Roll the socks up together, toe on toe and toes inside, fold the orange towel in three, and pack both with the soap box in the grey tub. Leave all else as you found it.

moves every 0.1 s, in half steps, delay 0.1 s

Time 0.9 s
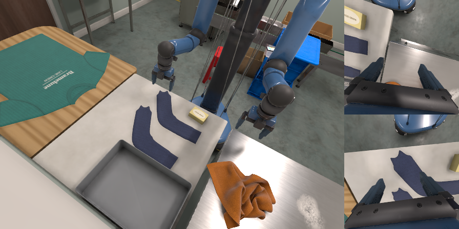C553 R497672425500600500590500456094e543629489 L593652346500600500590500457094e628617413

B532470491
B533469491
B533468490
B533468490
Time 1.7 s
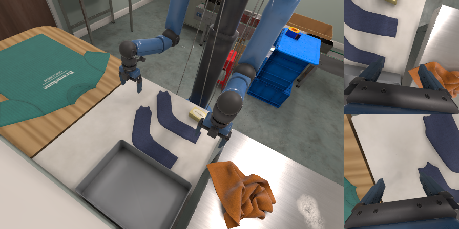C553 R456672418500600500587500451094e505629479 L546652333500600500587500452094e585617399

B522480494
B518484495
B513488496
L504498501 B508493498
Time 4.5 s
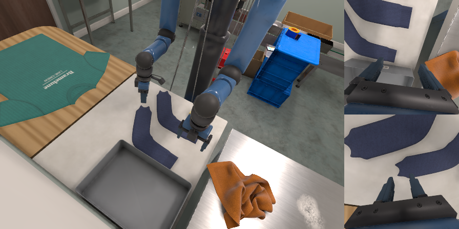C553 R479680404499600491498491400042e503630486 L533652330500600500587500450094e573617395

hold
hold
hold
R502520500
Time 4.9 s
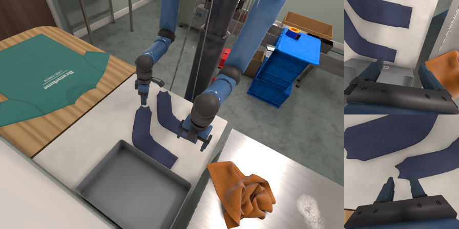C553 R479681404500600490497490401042e503630486 L533652330500600500587500450094e573617395

R503542497
R503550497500502500500
R503550495
R502542498
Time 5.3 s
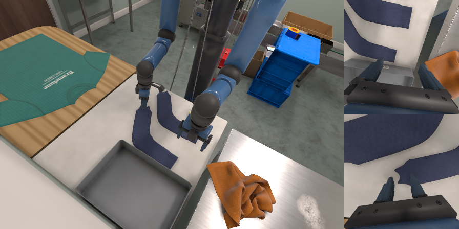C553 R479692403500600490496490401042e503630486 L533652330500600500587500450094e573617395

R500528500500500500460
R501514494500500500460
R500506490498500500460 L500500500498498500500
R500506484498500500500 L496502499493494506500
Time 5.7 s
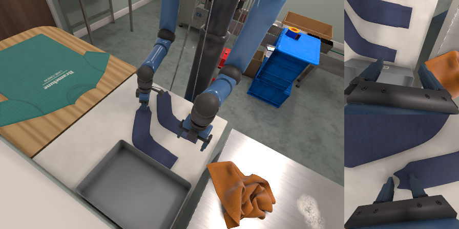C553 R479695403500600491497491400031e502630484 L533652331500600499587500451094e573617395

R499504478498500500469 L493502497486488511500
L491502496481480516500
L487502499478472521500
R500504502 L486500501477470526500
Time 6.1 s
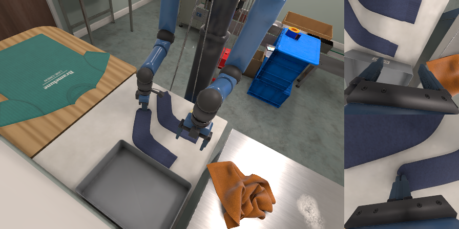C553 R479695400499600491497491400003e502630482 L531652330489598485593505464094e577622403

R500500502 L488498503479470527500
R510478500504500499500 L488500503484470528500
R521448495508500500500 L486502503486468530500
R532422489508500500500 L488500503486468530500
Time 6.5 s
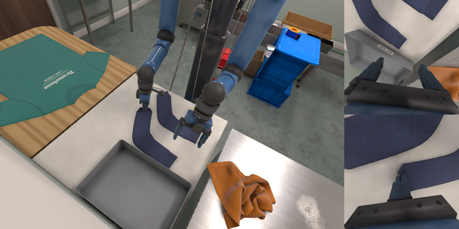C553 R482689400499600493496493400003e502630481 L528652331474591468596523486094e583627413

R542410487508498500500 L488500503488470531500
R552408486500498500500 L489500505493470532500
R560410483490496500500 L489498506495470534500
R564412482484494501500 L487498507495472534500
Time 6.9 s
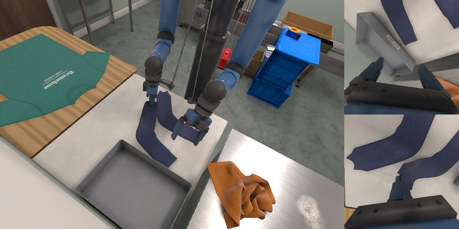C553 R493669396499600492498492400003e503630478 L525652332462581455589546506094e589629422

R568414481480494502500 L487498507496472536500
R570418483480494502500 L489498506499472535500
R566430492480494502500 L489498506502474536500
R542478524487496499500 L489500505502476538500
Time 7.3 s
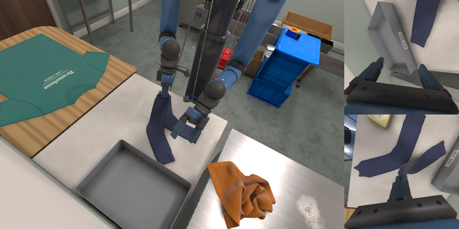C553 R508651393497597477503477403003e505630478 L522652333452568445570568523094e594630430

R512534555 L489500506502476538500
R495562569502500498500 L488498509504476538500
R489568570504500499500 L488496509504478538500
R486570569506500499500 L490498508507480539500
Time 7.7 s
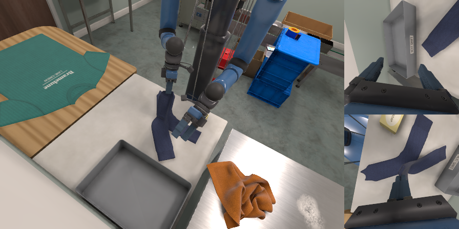C553 R509662406498597477503477403003e503630496 L520651334444555437541584536094e598630436

R486572569506498499500 L491500506509480539500
R488570566506498499500 L491500506509482539500
R489568564506500499500 L491498506507484539500
R490556556503500497500 L493498508507486533500
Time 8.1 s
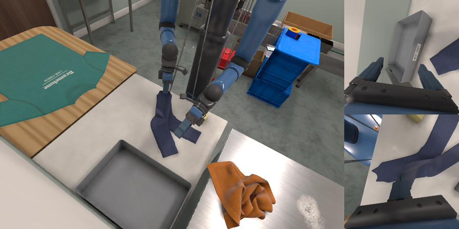C553 R506678421500598481504481402003e503627512 L518651336439541432509588546094e601630440

R493542543 L493498506506490525500
R497522523502500500500
hold
L500500500500500500500
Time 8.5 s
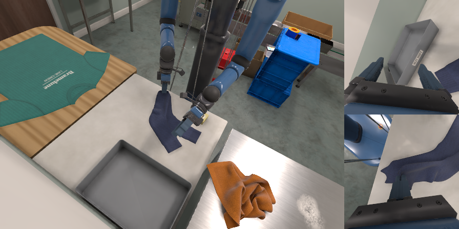C553 R505684427501598482504482402003e503626517 L517651337438536430496588548094e602630441

R500500498
hold
hold
hold
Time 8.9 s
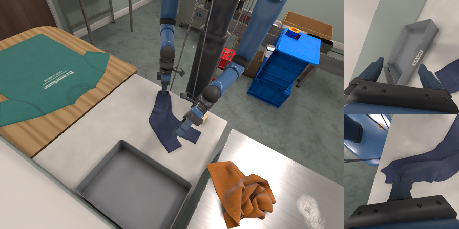C553 R505684427501598483504483402003e503626517 L517651337438536430496588548094e602630441

hold
hold
R504518499504498501500
R506538501506496501500
R506540501506494501500
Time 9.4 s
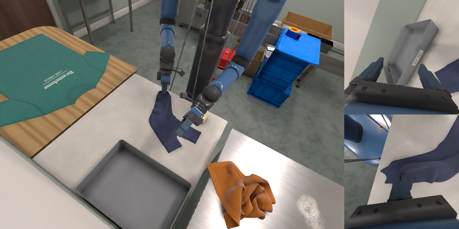C553 R506687427500599485505485401003e503626515 L517651337438536430496588548094e602630441

R506534501506496501534
R504520501502498500500
R501506504
R498500509
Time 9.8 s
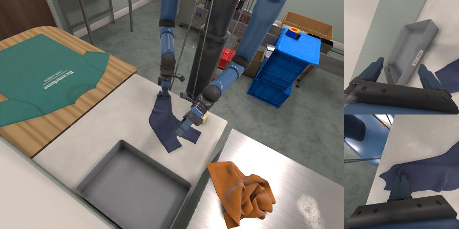C553 R507693427501599487507487401012e503627514 L517651337438536430496588548094e602630441

R499500513
R499500515
R499500513
R500508508
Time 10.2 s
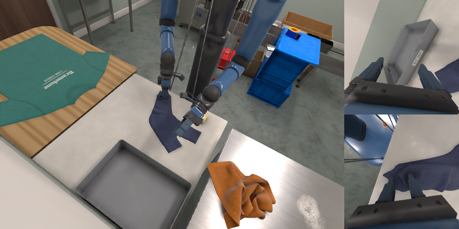C553 R506693430501599487507487401037e503626517 L517651337438536430496588548094e602630441

R500514502500500500485
R501510496496500499500
R500506492492500500473
R501508487490500500500
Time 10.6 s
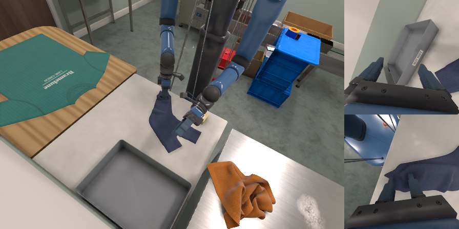C553 R506694430501599486507486401030e503626518 L517651337438536430496588548094e602630441

R501506485487500499477 L500500498
R499506488487500499500
R500506490490500500500
hold
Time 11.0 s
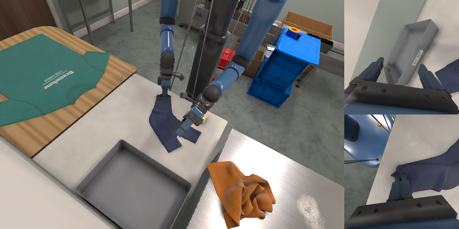C553 R506694427501597477507477403004e503625520 L517651337438536430496588548094e602630441

R500506498
hold
hold
R497480486496496501500 L495500505514498517500
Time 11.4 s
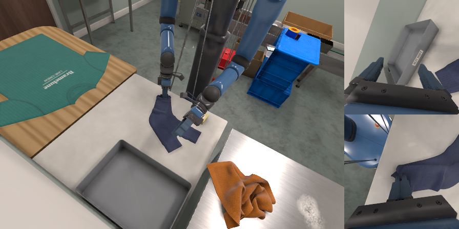C553 R506694427501597476507476403004e503625520 L517651337438536430496588548094e602630441

R492452473490492500500 L492500512531494538493
R490428463488488503500 L490498519543490554500
R489412457486484503500 L487498523553488566489
R487408450484482503500 L487496523559488571500
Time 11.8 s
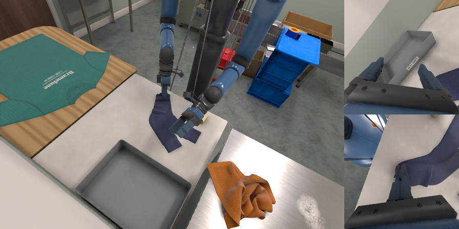C553 R505682421502595469514469406004e504625518 L515651340430532436468566568094e603630443

R483412440482482504500 L487496523561488573485
R480422429482482504500 L487498523563490570500
R478434417482480504500 L487498523564490568496
R474448408480480504500 L486496521566490567500
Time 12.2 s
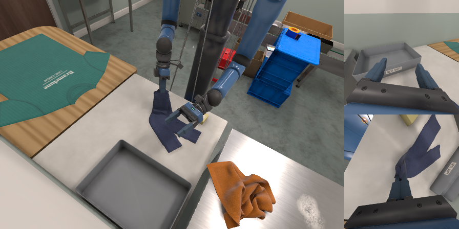C553 R501664406505590458528458414004e506628507 L512650345421521442441502581074e604629445

R473458404480480504500 L487496523566492565495
R474462401480480504500 L489496523568492565500
R474464401479480505500 L489496523569492565496
R472466402479480505500 L489496523569494563500
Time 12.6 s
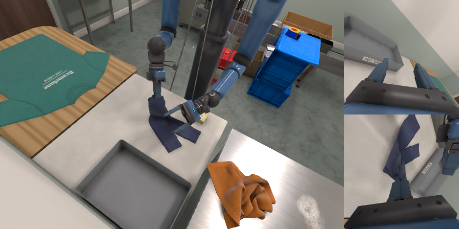C553 R494654384510583446543447427004e504630489 L510650350417510444453434559065e606629446

R472466402480480504500 L491496523569496563496
R475466403480480504500 L490496521571496562500
R476468409480482504500 L490498521573496560495
R480474427484486503500 L490498521573496560500
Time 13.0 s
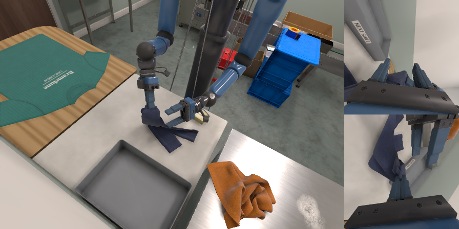C553 R488647363516575436555439443004e499628471 L507649355417501444493401509056e607629446

R486480448488488503500 L490498521572498558496
R492488473 L491498523574500557500
L491500523574500556500
L492500518561500546500
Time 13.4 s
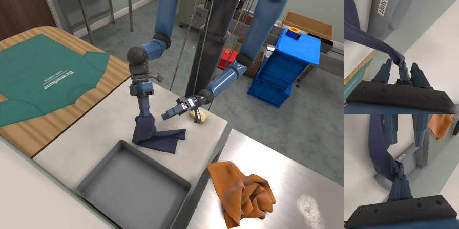C553 R485643353520571432560437451004e496627465 L505649360418498442535418454052e610629446

L495500513544500533500
L497500507524500517500
hold
hold
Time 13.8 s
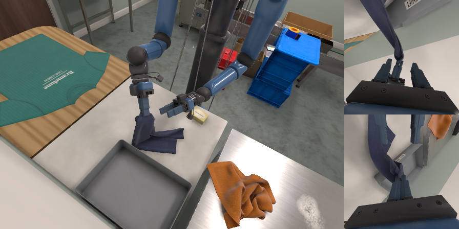C553 R485643353519571432560437451004e496627465 L504649362419498441550444434052e610629446

L500498500
hold
hold
hold
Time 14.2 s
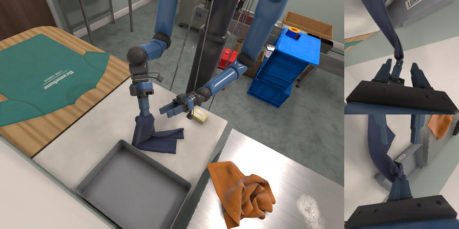C553 R485643353519571432560437451004e496627465 L504649362419498441549443434052e610629446

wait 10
L483498487498500502500
L461496474
L444496461
L434496453498502500500
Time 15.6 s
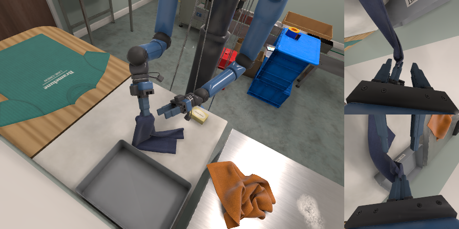C553 R485643353519571432560437451004e497627465 L499649358419496442550443435052e604630440

L440496460
L457496471500502500460
L479498486500500500460
L495498497500500500460
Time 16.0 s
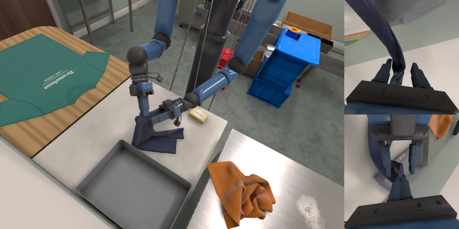C553 R485643353519571432560437451004e496627465 L487648350418495443549443435052e594630433

hold
hold
L500500500500500500461
hold
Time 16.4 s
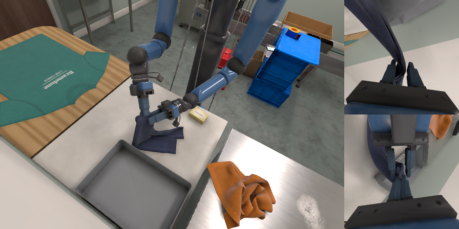C553 R485643353519571432560436451004e497627465 L487648350418495443549443434017e594630433

hold
hold
hold
hold
hold
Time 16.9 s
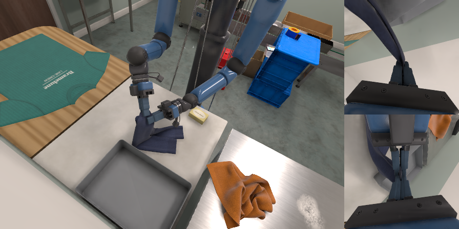C553 R485643353520571432559436451004e496627465 L487648350418495443549443435008e594630433

hold
hold
R500502500500498502526
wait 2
R498502502500500500500
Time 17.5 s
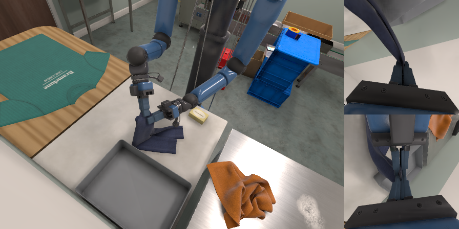C553 R485643353520571432560437451016e496627465 L487648350418495443549443434008e594630433

hold
R500498500
hold
R500496502
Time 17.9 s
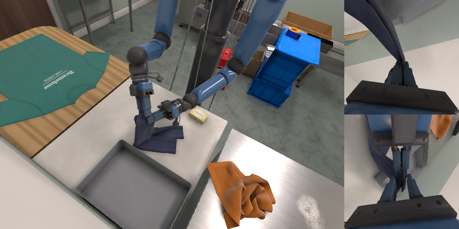C553 R485643353520571432560436451030e496627465 L487648350418495443549443434008e594630433

R500492508500500500505
R495480522
R490466531502500500522 L500500500497500497500
R485462526510498498500 L500500502481500486500
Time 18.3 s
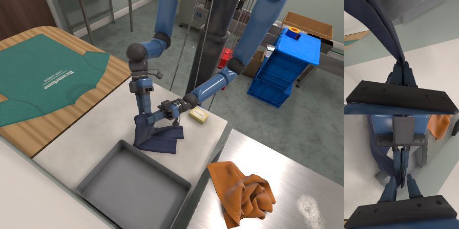C553 R484639357520571432560437451037e496627467 L487648350418496443549442435008e594630433

R481466516517496494533 L500500502461500472500
R481476496525496492500 L500502500439500456500
R486490481529494492520 L500500498424502443500
R486494474528494490500 L500500498419502440500
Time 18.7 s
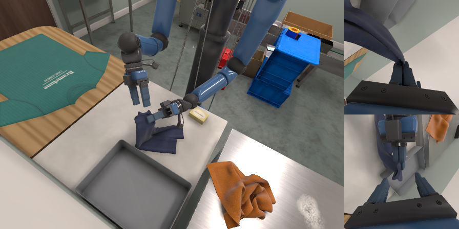C553 R480634357526580446558442442084e491623455 L487648350416497445524408469007e595630433

R487494478527496492510 L500502500417502440500
R491492486523496493500 L498500502415502441500
R494494489515496495500 L499498504415504441500
R497496495508498498500 L500498502415504441500
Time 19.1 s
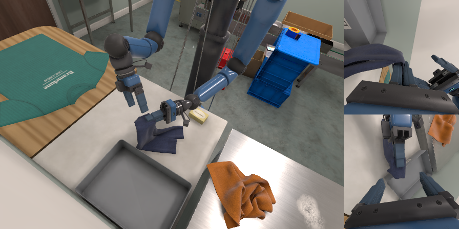C553 R478633353533586461557449435094e486616443 L486648350415501448479408533007e595630433

L500502502416504443500
L500502502418504442500
L500500500415506441500
L500500500415506441500
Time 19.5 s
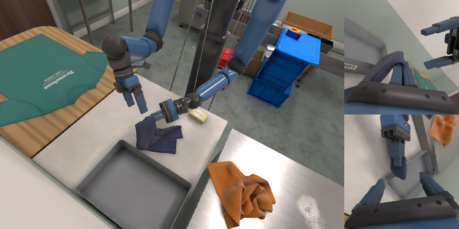C553 R478632353533587462557450435094e485615442 L486649351414505449451463579007e595630433

L500500500416506443500
L500500502416508443500
L500500500415508441500
L500502500418508442500
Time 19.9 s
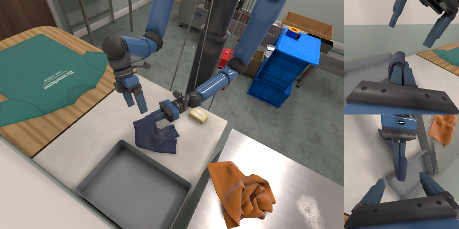C553 R478632353532587462557450435094e485615442 L487649350415510449457541580007e595630433

L500502500418510442500
L500500500417510440500
L502500500417510440500
L502502500417512440500
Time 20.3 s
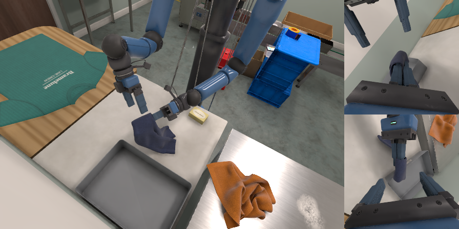C553 R478632353532587462557450435094e485615442 L487649350416515447493593537007e595630433

L500502500417512440500
L500500500417512440500
L502498500417512440500
L502500500419512440500
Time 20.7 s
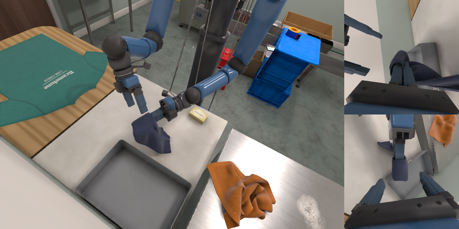C553 R478632353532587462557450435094e485615442 L487650350419517445537589473007e596630434

L502500500419514438500
L502500498419514438500
L502500498419512438500
L500500500421512438500
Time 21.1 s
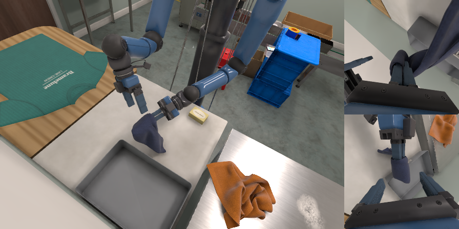C553 R478632353532587462557450435094e485615442 L487650350422519441562530427007e596630434

L502500500421514438500
L502500498420514436500
L502500500420514436500
L502498500422514435500
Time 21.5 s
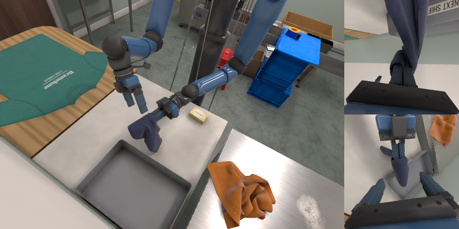C553 R478632353532587462557450435094e485615442 L487650350424519437549453426007e596630434

L502498498422512435500
L502498498422512435500
L502498500424512435500
L502498500424512433500
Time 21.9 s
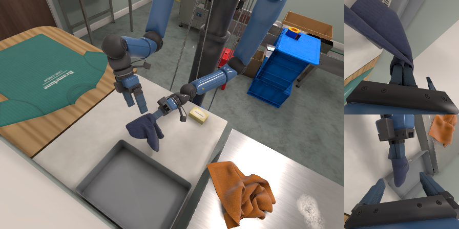C553 R478632353532587462557450435094e485615442 L487650349427517434506405469007e595630434

L500498500422512433500
L500498498422512433500
L502496498424510433500
L502496500426510432500
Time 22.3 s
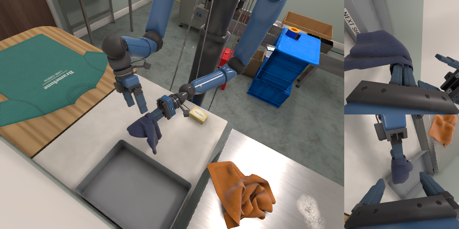C553 R478632353532587462557450435094e485615442 L488649349429513431456415528007e595630434

L500498500425510430500
L500498500423510431500
L500496500424510433500
L500498500424508433500
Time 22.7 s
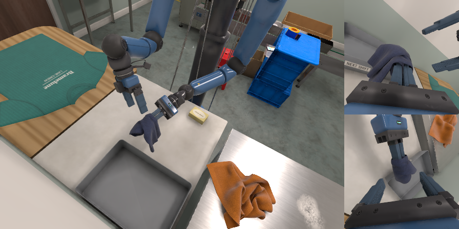C553 R478632353532587462557450435094e485615442 L488649349430509429430476567007e595630433

L500498500423506431500
L500496500425506430500
L500496500425506430500
L500498500425506430500
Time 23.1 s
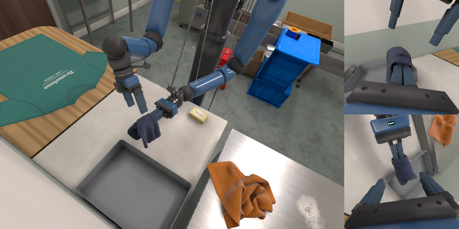C553 R478632353532587462557450435094e485615442 L487649349430504429441553561007e595630433

L500498502426506434500
L500498502439504446500
L500498502454502459500
L500498500474500477500
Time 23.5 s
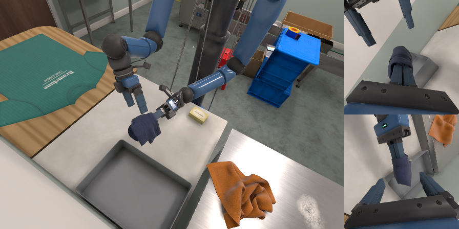C553 R478632353532587462557450435094e485615442 L487648349428500430474593527007e594630433

hold
hold
hold
hold
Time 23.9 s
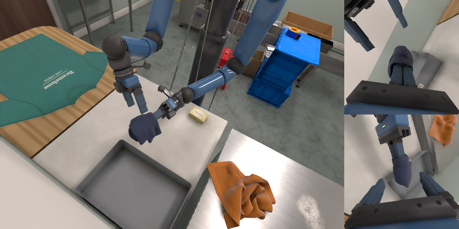C553 R478632353532587462557450435094e485615442 L487648349429500430477594524007e594630433

hold
hold
hold
hold
